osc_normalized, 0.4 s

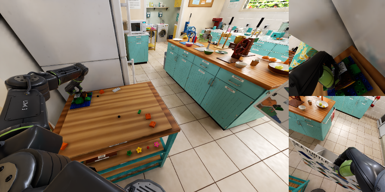R 475 -505 1289, 7 41 -91, 54 -78 -32, 0, tips 13 39 125, 19 52 126, 4 53 126, -12 51 121, -27 52 109. L 397 702 901, 1 2 -100, 62 -79 0, 0, tips 18 -39 104, 20 -50 105, 6 -45 63, -10 -42 57, -22 -42 51. Base. Head 24 41. Camera 96 28 1361, 69 30 -66, 40 -92 0

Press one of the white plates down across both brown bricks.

[0.015, 0.016, 0.000, 0.000, 0.000, 0.000, 0.99, 0.000, 0.000, 0.000, 0.000, 0.000, 0.000, 0.000, 0.000, 0.000, 0.000, 0.000, 0.000, 0.000, 0.000, 0.000, 0.015, 0.018, 0.262, -0.003, 0.003, 0.000, 1.00, 0.000, 0.000, 0.000, 0.000, 0.000, 0.000, 0.000, 0.000, 0.000, 0.000, 0.000, 0.000, 0.000, 0.000, 0.000, 0.001, 0.001, -0.001, 0.000, 0.000]
